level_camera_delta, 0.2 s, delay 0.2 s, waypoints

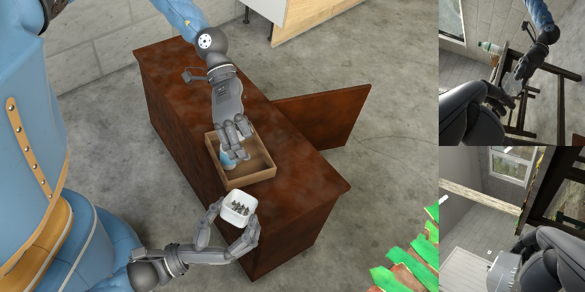R 41 631 336, 50 -36 79, 84 0 -54, 52, tips 17 14 123, 27 82 125, 6 82 125, -15 76 121. L 58 611 495, 49 83 -27, 13 23 96, 72, tips 17 -3 124, 28 -91 125, 6 -91 124, -13 -40 67. Camera 1257, 1 78 62, 100 -1 0

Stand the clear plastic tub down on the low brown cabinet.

R500501499500499501486t503525495i499485498m500492499r500500500 L496458421497530506501t499500500i500500500m500500501r500500499
